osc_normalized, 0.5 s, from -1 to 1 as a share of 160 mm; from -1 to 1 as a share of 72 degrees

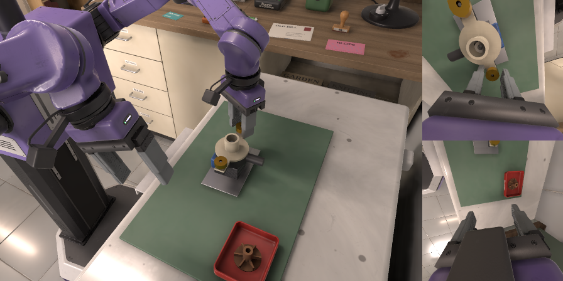R 478 -221 207, 34 2 -94, 94 2 34, 80. L 565 45 96, 0 0 -100, -79 61 0, 37. Camera 704 -459 582, -28 64 -71, 94 35 -5

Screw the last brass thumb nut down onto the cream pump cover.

[0.000, 0.000, 0.000, 0.000, 0.000, 0.000, -0.71, -0.090, 0.305, 0.392, -0.019, -0.079, 0.176, 0.21]
